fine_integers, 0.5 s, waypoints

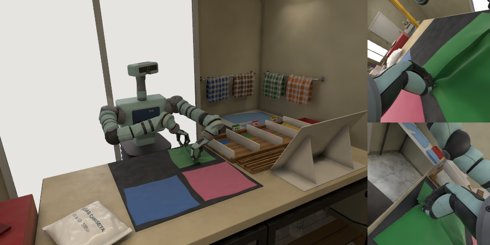R 413 111 21, 0 0 -100, 0 100 0, 1, tips 13 35 102, 18 48 104, 3 49 104. L 608 100 20, 0 -1 -100, 0 100 -1, 0, tips 14 -37 102, 17 -48 104, 3 -50 103. Base. Camera 1625 -438 589, -86 40 -31, 43 90 -5
41327,11081,2065,7,-31404,9,109,1348,3513,10222,1781,4835,10378,311,4930,10394,60770,9959,1952,42,31399,-178,0,1376,-3687,10195,1750,-4770,10443,342,-4976,10344,0,0,0

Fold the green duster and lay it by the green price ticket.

41190,10985,6103,22,-31406,11,0,1421,4470,9852,1678,4176,10172,351,4526,10318,60701,10061,6088,46,31377,-67,0,1469,-4581,9805,1703,-3986,10147,350,-4868,10310,-1,3,1
